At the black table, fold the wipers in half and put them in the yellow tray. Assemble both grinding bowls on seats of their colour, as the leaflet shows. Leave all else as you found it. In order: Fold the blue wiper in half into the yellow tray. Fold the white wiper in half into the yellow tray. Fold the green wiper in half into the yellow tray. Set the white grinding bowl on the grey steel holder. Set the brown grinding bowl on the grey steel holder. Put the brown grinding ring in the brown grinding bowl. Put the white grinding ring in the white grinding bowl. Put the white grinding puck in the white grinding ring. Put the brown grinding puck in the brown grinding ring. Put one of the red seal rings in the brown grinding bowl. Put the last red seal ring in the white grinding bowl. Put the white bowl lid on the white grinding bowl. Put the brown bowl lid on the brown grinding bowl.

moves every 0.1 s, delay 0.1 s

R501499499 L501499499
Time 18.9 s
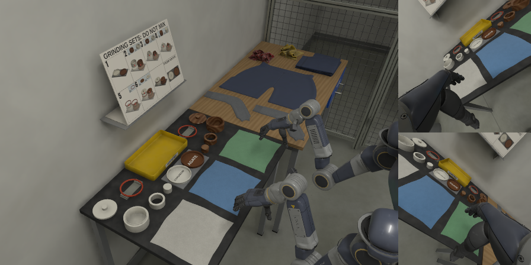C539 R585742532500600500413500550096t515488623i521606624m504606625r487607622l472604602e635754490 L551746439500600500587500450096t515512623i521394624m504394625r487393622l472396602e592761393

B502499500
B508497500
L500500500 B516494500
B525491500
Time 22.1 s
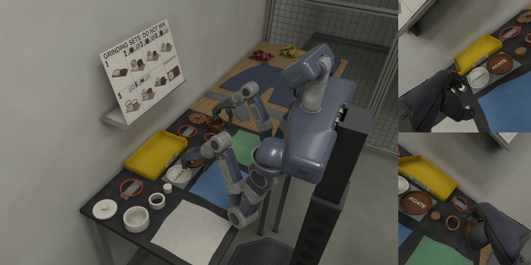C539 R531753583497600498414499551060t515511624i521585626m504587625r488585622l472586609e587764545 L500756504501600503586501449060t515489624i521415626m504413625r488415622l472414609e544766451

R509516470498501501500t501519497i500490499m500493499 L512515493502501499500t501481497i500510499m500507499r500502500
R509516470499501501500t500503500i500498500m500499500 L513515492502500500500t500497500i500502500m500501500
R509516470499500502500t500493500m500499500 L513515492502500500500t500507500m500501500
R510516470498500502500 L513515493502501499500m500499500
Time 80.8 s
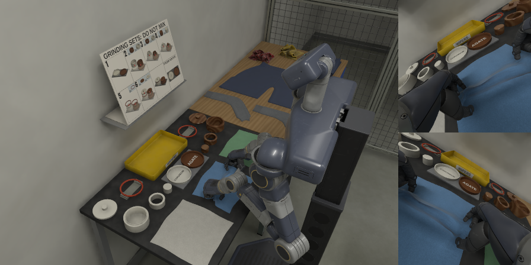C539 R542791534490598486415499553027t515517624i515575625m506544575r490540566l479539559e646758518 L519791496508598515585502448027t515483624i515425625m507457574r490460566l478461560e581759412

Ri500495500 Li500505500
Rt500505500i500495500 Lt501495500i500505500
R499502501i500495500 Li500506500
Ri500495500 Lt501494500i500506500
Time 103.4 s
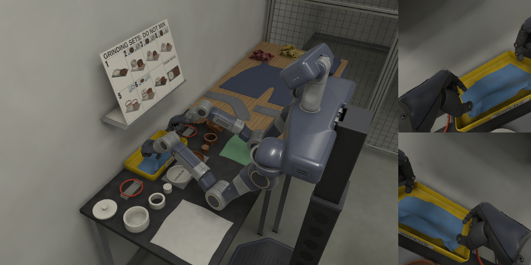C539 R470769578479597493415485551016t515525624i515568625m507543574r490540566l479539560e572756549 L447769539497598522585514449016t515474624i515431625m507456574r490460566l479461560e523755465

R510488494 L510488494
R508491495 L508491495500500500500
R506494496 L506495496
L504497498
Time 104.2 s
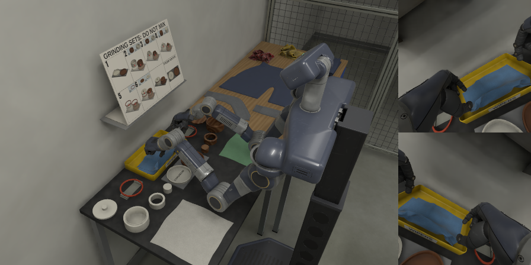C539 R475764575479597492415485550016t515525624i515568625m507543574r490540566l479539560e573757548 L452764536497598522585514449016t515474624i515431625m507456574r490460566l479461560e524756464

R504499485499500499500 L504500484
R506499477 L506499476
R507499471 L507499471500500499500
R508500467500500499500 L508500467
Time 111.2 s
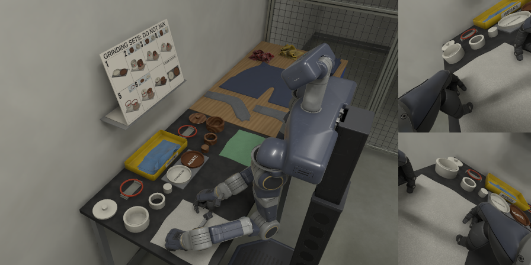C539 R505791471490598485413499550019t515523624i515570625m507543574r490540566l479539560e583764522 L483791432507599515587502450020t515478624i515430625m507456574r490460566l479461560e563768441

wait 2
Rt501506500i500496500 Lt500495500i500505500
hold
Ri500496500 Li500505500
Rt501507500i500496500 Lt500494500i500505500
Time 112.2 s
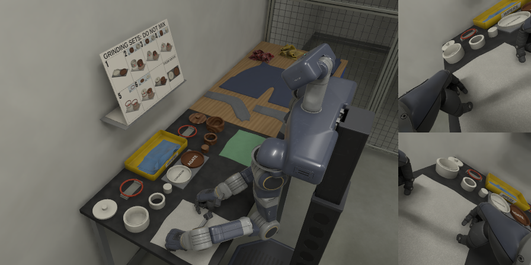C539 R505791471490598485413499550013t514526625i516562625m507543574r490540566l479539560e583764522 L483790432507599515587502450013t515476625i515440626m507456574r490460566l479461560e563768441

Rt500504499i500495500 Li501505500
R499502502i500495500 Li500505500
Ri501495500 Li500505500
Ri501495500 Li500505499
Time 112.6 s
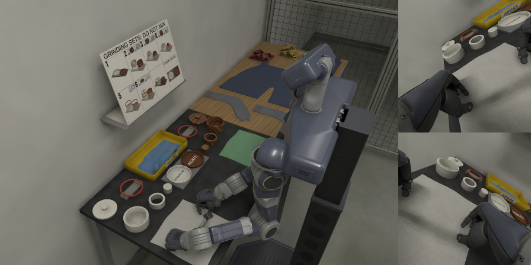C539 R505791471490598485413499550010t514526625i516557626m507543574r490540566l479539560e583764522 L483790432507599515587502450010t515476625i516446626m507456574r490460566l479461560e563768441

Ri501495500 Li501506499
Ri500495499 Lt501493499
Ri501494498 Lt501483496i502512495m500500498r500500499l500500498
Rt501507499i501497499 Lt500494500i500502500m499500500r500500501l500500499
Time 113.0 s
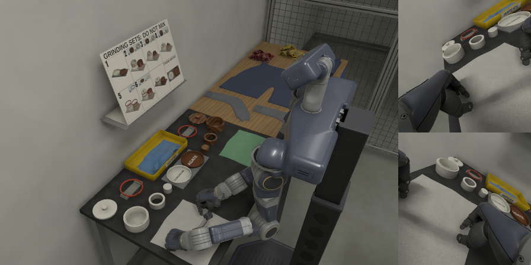C539 R505791471490598485413499550006t514526625i517550625m507543574r490540566l479539560e583764522 L483790432507599515587502450007t515476625i517452624m507456574r490460566l479461560e563768441

Rt502518496i502489496m500500498r500500498l500500498 Lt501487497i501507497m500500499r500500499
Rt503529490i504479489m500500497r500500497 Lt500502501i499495502m500500501r500500501l500500501
Rt504533485i506473483m500500497l501500497 Lt500499500i499497501m500500501
Rm500500497r500500497 Lt501486496i501507497m500500499r500500499l500500499
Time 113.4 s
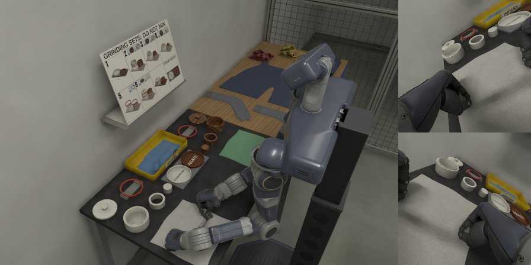C539 R505791471490598485413499550000t515535623i518543623m507543572r490540563l479540558e583764522 L483791432507599515587502450000t515468624i518454624m506456573r490460566l479461559e563768441

R501501500t500500501i499505502m500500503r500500503l500499502 Lt500496500i500499500m500500501r499500500l501500500
R501502500t501503502i499504502 Lt500495499i500499500m500500501r499500500
Rt501504501 L501502501t501484495i502512495m500500499r500500498l500500499
Rt501506500 Lt503472488i505524487m500500497r501500497l500500497
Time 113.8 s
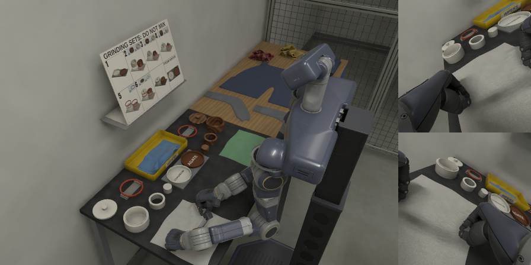C539 R505791471490598485413499550000t514536625i517548625m507543574r490540565l479539559e583764522 L483791432507599515587502450000t515466624i518453624m506456574r489460566l479461559e563768441

R501503501t501507500 Lt504469485i505527483m500500497
Rt501507500 L499501500t501499500i499500500m500500502r500500502l500500502
R500503501t501508499 L499501500t503486496i502511495m500500501r500500501l500500501
Rt501511498 Lt504474490i504522487m500500498r500499498l500499499
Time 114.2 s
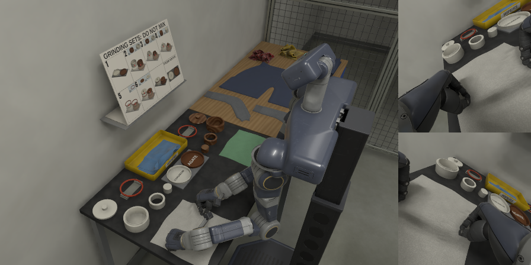C539 R505790471490598485413499550000t514538626i517550625m507543574r490540566l479539559e583764522 L483791432507599516587502450000t514465624i518455624m506456573r490460564l479461558e563768441

R500503501t503521491i503484493m500500498r500500498l500501498 L500502500t505467485i507529481r500500497l501499497
R500502501501500500500t505533484i506473485m500500497r500500497l501500497 Lm500500497r500500497
Rt506537480i507468481m500500497l501501497 Li506527482m500500497r500500497l501499498
Rm500500497r500500497l501501497 Li506526482m500500497l500500498
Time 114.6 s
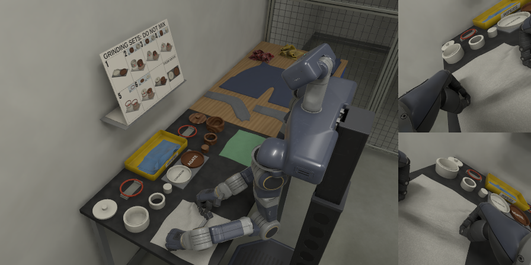C539 R505791471490598486413499550000t513541625i517549625m507543572r490540564l479539557e583764522 L483791433507599516587502450000t513465624i518458622m506456569r490460561l479460555e563768441

Rm500500497r500500497 Lt506467484m500500497r500500497l500500498
Rt508534482m500500497l500500498 Lt506466484m500500497r500499497l500500498
Rm500500497r499500497l500500498 Lm500500497l500499498
Rm500500497l500500498 Lm500500497r499499498
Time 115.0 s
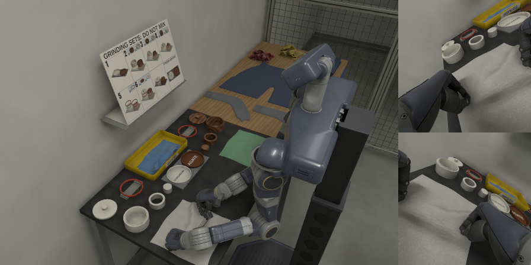C539 R505791471490598486413498550000t510543624i517547624m507544568r491540560l479540554e583763522 L483791433507599516587502450000t512464624i518459622m506456565r491459558l479460553e563768441

Rm500500497r500501497l500501498 Lm500499498r499499499l500499499
Rm500500497r500501498 Ll500499499
Rm500501498l500501499 Lr500498499
Rm500501498r500501499l500501499
Rm500501499
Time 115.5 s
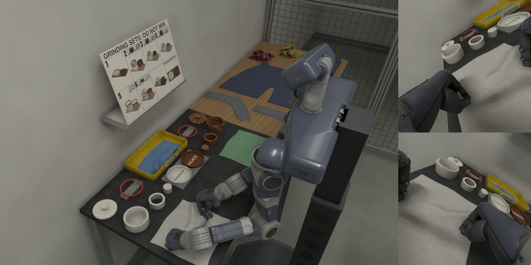C539 R505791471490598486413498550000t510543624i517547624m507544563r490541557l478541551e583763522 L483791433507599516587502450000t512464624i518459622m506455563r490457556l478458551e563768441

Ri506471482r500501499
Rr499501499
hold
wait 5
Rt510522488i504484489
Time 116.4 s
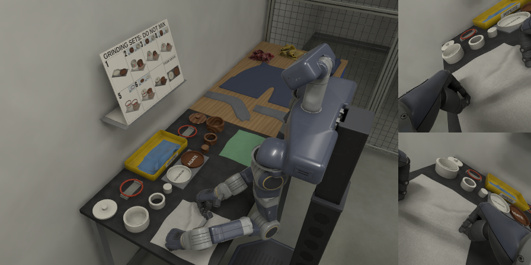C539 R505791471490599486413498550000t509553620i519536619m507545563r489543556l478542551e583764522 L483791433507599516587502450000t512464624i518459622m506455563r490457556l478458551e563768441

Li505525483
hold
Rt509515493i503490493m500500498r500501498l500501499
Rt507508499i501497498m500501498l500501498
Rt506500503i500505501m500501498r500501498
Rt506494504i500510503m500500498r500501499l500500499
Rt506499502i500506502m500498502r500500502l501499502
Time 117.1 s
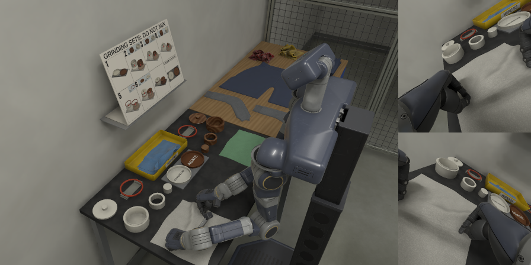C539 R505791471490598486413498550000t508551622i519539620m506547561r490543554l478543549e583764522 L483791433507599516587502450000t512464624i519459622m506455563r490457556l478458551e563768441

Rt508512495i502493497m500497503r500499504l501498504
Rt510523487i504482490m500497503r500499503l501499503
R501500500t511526485i505480488m500498501r500500501l500500501
R501498500r500500499l500500499 L500500499
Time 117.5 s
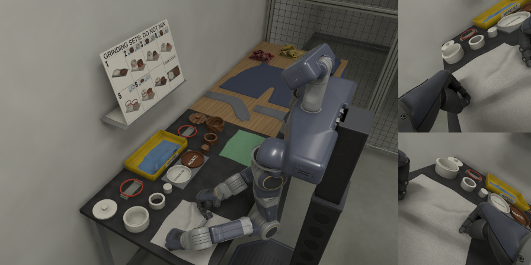C539 R505791471490598486413498550000t508552621i519538619m506546563r490543557l478541552e583764522 L483791433507599516587502450000t512464624i519459622m506455563r490457556l478458551e563768441

R500494500t510522488m500499501l500500499 L500497499
R500492500t510521488i503484490m500499501 L500493499
R501491500t509519490i503487492m500499500r500501498l500501499 L501490500t508483492i503513490
R502489501t508511494i502494496m500500498l500501498 L502489501
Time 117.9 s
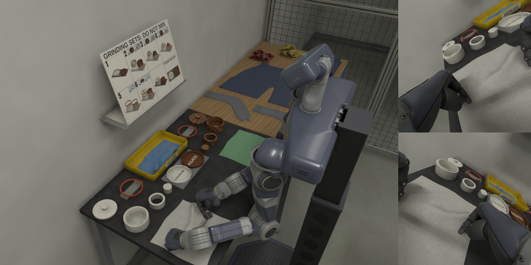C539 R505789471490599486413498550000t508554620i519536619m506546562r490542557l478541551e583763522 L482790432507599516587502450000t510449618i520469617m506455563r490457556l478458551e563768441

R502489501t506488504i499516506m500499501r500501500l501500500 L502488501
R502489500t506495503i500510504m500499502r500500501l501499501 L501489500t507491496i501504498m500499498r500499498l500499499
R501489500t505495503i500510504m500499504r500499503l501499503 L501489500t506499500i500496502m500499497l500499498
R501489500t505496502m500499504 L501489500t505507503i499490505r500499498
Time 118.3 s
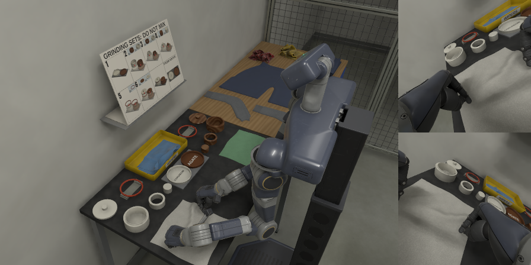C539 R505784471490599486413498550000t508550621i519540621m506545562r490543556l478542551e581763521 L483785432507599516587502450000t509449618i520467618m506455562r490456555l478458551e560768441

R501490500i501508503m500499504r500499503l501499502 L501489500t505512505i499486506m500500499
R501491500t504496501i501507503m500499503r500499502l500499502 L501491500t505510504m500501503r500501502l501501502
R501492500 L501492501t505509503i500488505m500501505r500502504l501502504
R501494500m500500502l500500501 L501494501m500501505r500502505l501502504
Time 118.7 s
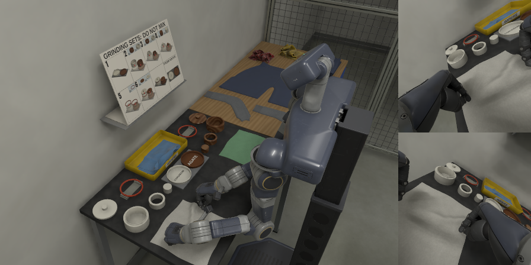C539 R505780471490598486413498550000t509550621i520541621m506544566r490542560l479540554e580762520 L483781432507599516587502450000t509453620i519463620m506455561r490456554l478457549e558769441

R501496500t503496502i501506503 L501496500t504508503m500501504
Ri501506503 Lr500500502l500501502
Li501491504m500500502
Ri501504502
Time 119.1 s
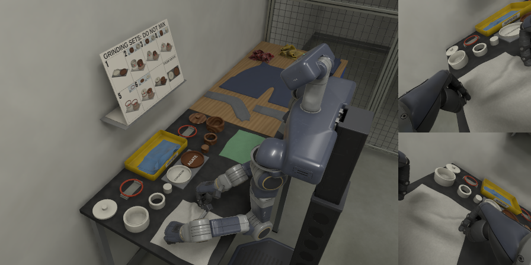C539 R505778471490599486413498550000t509549621i520544623m506544568r490541560l478540555e579762520 L483779432507599516587502450000t509456621i519460621m506456567r490458559l478460554e557769441

Lt503506502
R501500501t502494501i501506502r500500501 Lt503508502i501491503m500500501r500501501
R501501502501499500500t501481503i500517504m500499503r500500502l501500502 L501500500499499500500t502519503i500479506m500501503r500501503l501500502
R501502502501499499500t500468503i500532504m500499505l500500503 L501502500498499501500t501530503i500466505m500501505r500502504l500500503
R501503503502499499500t502464501i499533501m500500506r500500502 L501503500498499501500t501529501i498468501m500500505l500500503
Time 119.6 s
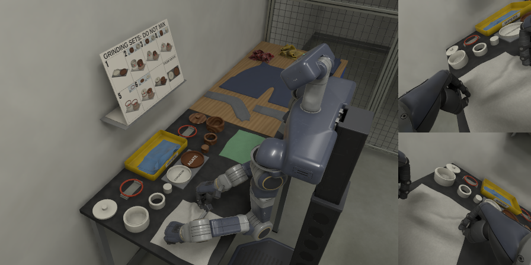C539 R505779471490599486413498549000t510542622i521551625m506544569r490541561l479540555e579762520 L483779432507599515587502451000t511465623i521448626m506456569r490459561l479460555e557769441

R500504503503499499500i498524499r500500502l500500502 L500503499497499501500t502519500i497477498r500500502
R500505503503499498500t503488499i498512498r500500502 L500503498497499501500t502508500r500500502l500500502
R500505503502499498500i497504499r500500502 L500504498497499502500t502502500i498496499
R500505503502499499500i497501499l500499501 L501505499498499502500l501501501
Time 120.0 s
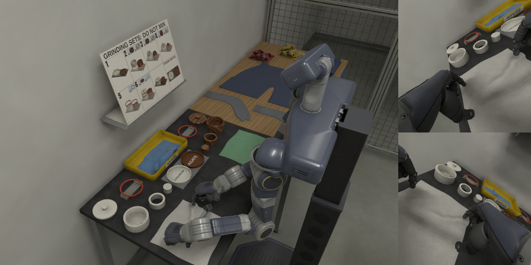C539 R505781472493599490412499548042t512508624i519585626m506544575r490541564l478540558e579761520 L482781431505599511588501452042t512493624i518414626m506456574r490460565l478460558e559768441

R500505503502499499500t501500501r500499501 L501505500498499501500t501499500
R501505503502499499500r500499501 L501505500498499501500t501499500i499501499
R501505502i499499500l501500501 L500505499498499501500
R501506501501499499500t501501500 L500505499t501499500i498501499
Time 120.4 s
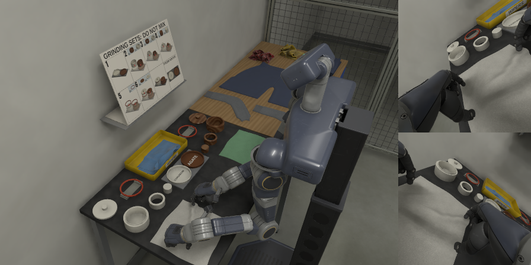C539 R504783474495600493411499547043t514507624i517586625m506544575r490541565l478539559e579761520 L482783431503600508588501453042t514492624i516414626m506456574r491460566l479461559e562768441

R500506501i499499500 L501505500i499500500
R500505501t501501500 L501505500
R501505501 L501505500499499500500
R502506500 L502505500
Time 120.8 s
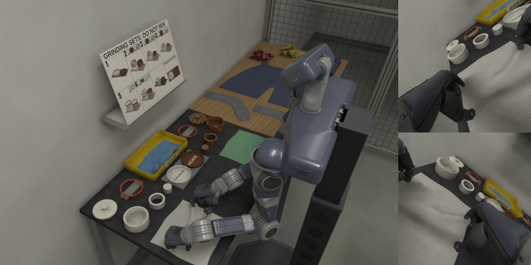C539 R504786474496600494411500546042t515508624i515585625m506544575r490540566l479539560e579762521 L481786430503600507589501454041t515492624i515415625m506456574r491460566l479461559e564768441

R502506500 L502505501
R501505500 L501505501
R501504501 L501504500
R501503501 L501503500
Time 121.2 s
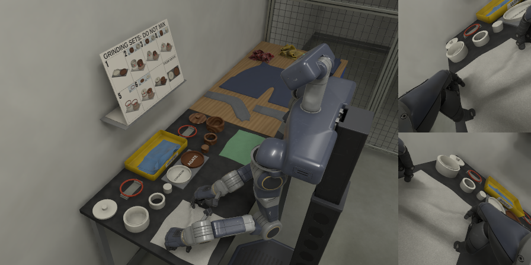C539 R504789474496600494411499546042t515508624i515585625m506544575r490540566l479539560e580762521 L482789430503600506589500454041t515492624i515415625m506456574r491460566l479461559e566768441

R501502500
hold
hold
hold
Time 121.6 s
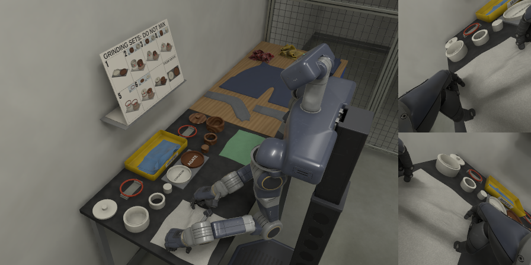C539 R504790474496600494411499546042t515508624i515585625m506544575r490540566l479539560e580762521 L482790430503600506589500454041t515492624i515415625m506456574r491460566l479461559e566768441

hold
R502500500 L501501501
R501502500 L501502501
R501503500 L501503500
R501502501 L501502500
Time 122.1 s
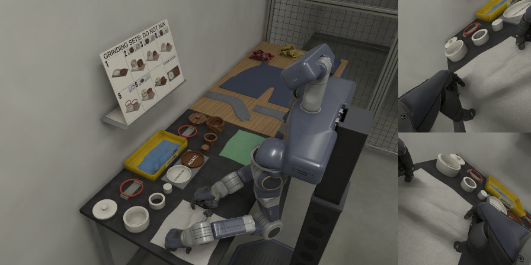C539 R504791474496600494411499546042t515508624i515585625m506544575r490540566l479539560e580762521 L482790430503600506589500454041t515492624i515415625m506456574r491460566l479461559e566768441

R501502501 L502502501
R501503500 L502503501
L501503500
hold
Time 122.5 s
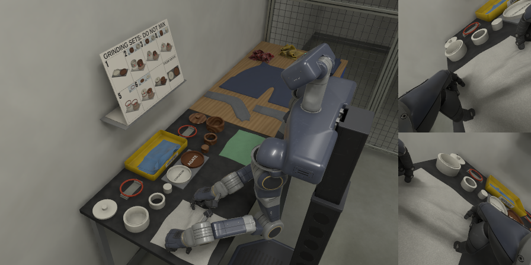C539 R504791474496600493411500546042t515508624i515585625m506544575r490540566l479539560e580762521 L482791431503600506589500454041t514491624i515414625m506456574r491460566l479461559e567768441

hold
hold
Lt501500501
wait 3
Rt500503500i499497500 Lt501499500i500504500
Rt500504500i500495500 L502503500t501498500i500505500
Li500505500
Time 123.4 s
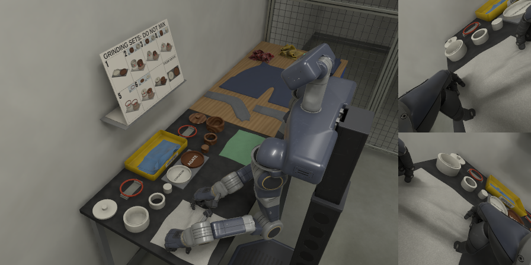C539 R504791474496600493411500546041t515508624i515584625m506544575r490540566l479539560e580762521 L481791431503600506589500454041t515492625i515416625m506456574r491460566l479461559e566768441

Rt500504500i500495500 Lt500497500i500505500
R501503501i500495500 Li500505500
Rt500505500i500495500 Li500505500
Rt501500500i500495500 Lt501501500i500505500
Ri500495500
Ri500495500 Li501505500
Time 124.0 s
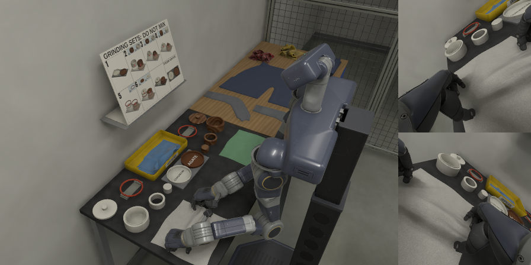C539 R504791474496600493411500546039t515508624i515580626m506544575r490540566l479539560e580762521 L482791431503600506589500454039t514492625i515420625m506456574r491460566l479461559e567768441

R502504500t500501500i500495500
R502504500501500500500i500495500 Li500505500
Ri500494500 Li500505500
R503503500 Li500505500
Ri500494499
Rt500513500i501487498m500500499r500500499l500500499 Li500502500
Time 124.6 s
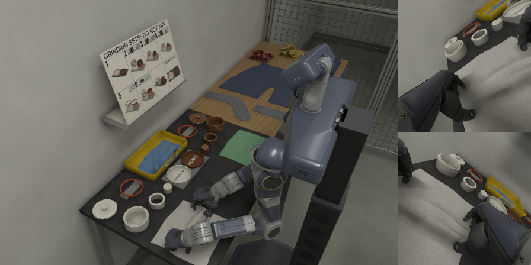C539 R504791474496600494411499546039t515507624i515577626m506544575r490540566l479539560e580762521 L481791431503600506589501454039t514493624i515421626m506456574r491460566l479461559e567768441

Rt501527497i503476494m500500497r500500497l500500497 Lt501491500i501509499
Rt503539492i505468489m500500497 Lt502479498i503521496m500500497r500499498l500500498
Rt503538491i504475490m500500497r500500497l501500497 Lt503466494i504533491r500500497
Rt502525492i502484494m500500497r500500497 Lt503463491i504530489m500500497l501500497
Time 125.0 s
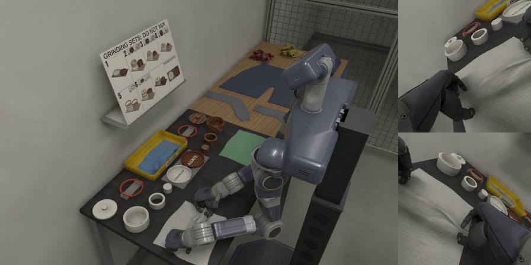C539 R505791474496600494411500546000t517534621i519549618m506544572r490540563l479539557e580762521 L482791430503600506589500454026t515487624i517436623m506456572r491460564l479461558e567768441

R499502501t501520493i500486495m500500497l501501498 Lt503468491i503520492m500500497r500500497
Rt502521492i502485494m500500497r500500497l500500498 Lt501483494i501512496m500500497r500500497l501500498
Rt503524490i503483492m500500497l500500498 L501501501t502483494i502512496m500500497l500500498
Rt503526489i503481490m500500497r500501497l500500498 L500503500t502481493i502514494m500500497r499500497l500500498
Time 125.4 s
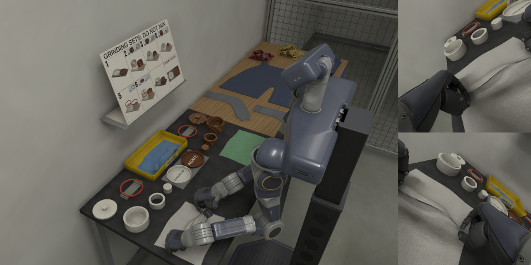C539 R504791474496600494411499546000t516533622i518547620m506544568r490540560l479540554e581762521 L482792431503600506589500454000t516462621i519453619m506456568r491460561l480461555e567768441

R501503501t503527489i504481490m500500497l500501498 Lt502479492i502516492m500500497l500500498
Rt503529488i504480489m500500497 L501504500t503478491i503517491m500500497r500499497l500499498
R501504501i504479489m500501498r499501499l500501499 Lt503477490i503519490r500499498
Rt503530487m500501498r499501499l500501499 L500504500t503476489i504520489m500499498l500499499
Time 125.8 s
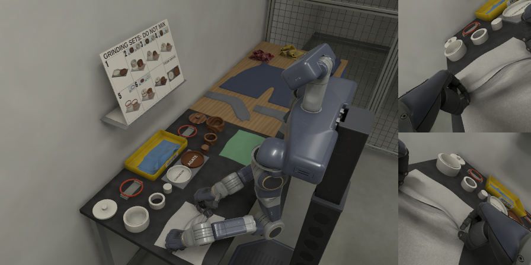C539 R504791474496600494411499546000t515533623i518546621m506544564r490541557l479541552e580762521 L482791431503600506589501454000t515462621i518453621m506456564r490460558l479460553e567768441

Rt503531487i504478488 Lt503475489i504521489r500499499l500499499
Rt503532486r500501499l500501499 Li504521488
Ri504478487 Lt504474488i505522487r500499499l500499499
Rt504533486i505478487r500501499 L500503499t504473488r499499499
R501504500 Li504523487r499498499
Rt504534486i505477487 Li505523487
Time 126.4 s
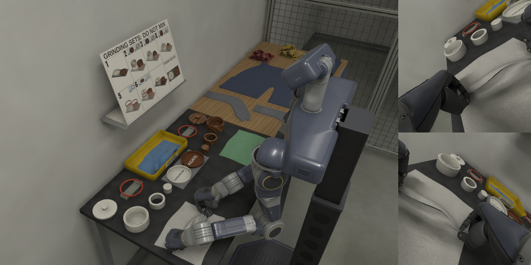C539 R504791474495600494411499546000t515531624i518545622m506545562r490543556l478542551e580762521 L482791431503600506589500454000t514462622i518454622m506455563r490458556l478458551e567768441

Rt504535485i505477486 L501504498t505472487i505524486
Ri505477486 Lt505471487
Rt504536484i505476485 Li505525485
L500504498500500500500
Lt505470486
R502503500t504537484 L501503498i505526484
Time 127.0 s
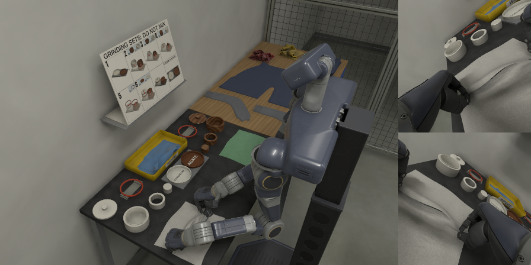C539 R504791474495600494411499546000t515530624i518543622m506545562r490543556l478542551e580762521 L482791431503600506589501454000t514462623i518455623m506455563r490457556l478458551e567768441

R502502500 L501501498
R502499500i505476485 L500498498
R502496500t504537484i505475485 L500495498i506526484
R501494500 L501492499t507469485
R502492500t504537484i505474484 L502491500i505525484
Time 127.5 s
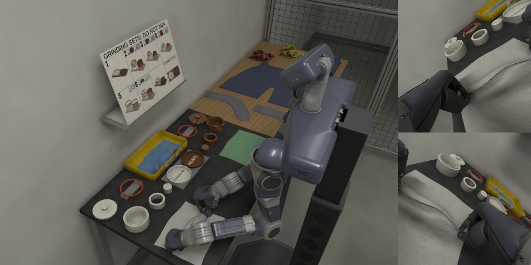C539 R504790474496600494411499546000t515531625i518544623m506545562r490543556l478542551e580762521 L481790431503600506589500454000t512462623i518457623m506455563r490457556l478458551e566768441

R502492500t505540483i506472482 L502492501
R501495500
hold
Rt505540482i506471481
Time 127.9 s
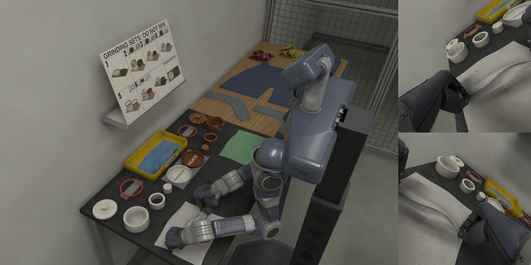C539 R504787474496600494411499546000t514533625i518545623m506545562r490543556l478542551e579762521 L482787431503600506589500454000t511462623i518457623m506455563r490457556l478458551e565768441

Lt507474488i504519488m500499498r500499499l500499499
Lt506482493i503511494m500499497r500499498l500499498
Lt504491497i501503498r500499498
Lt503499500i501496502r500499498
Li501497501m500501502r500500502l501501502
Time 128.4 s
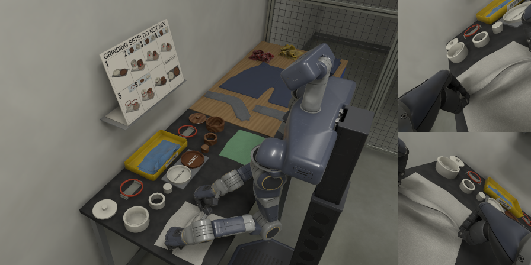C539 R504787474496600494411499546000t514534625i518546624m506545562r490543556l478542551e579762521 L482787431503600506589500454000t512463623i518455623m506454560r490456554l478457549e565768441

Lm500501505r500501502l500501501
Rt505533485i505476485m500500501r500500501l500499501 Lt501502500i500497501m500501505l500501501
R502499500t502512495i500498497m500499505r500499502l500500503 L501498500t501510501i498484503m500501507r500502506l501502505
Rt501488500i498525503m500499510r500498505l501498506 Lt501518500i499473502m500502508r500502505l501502505
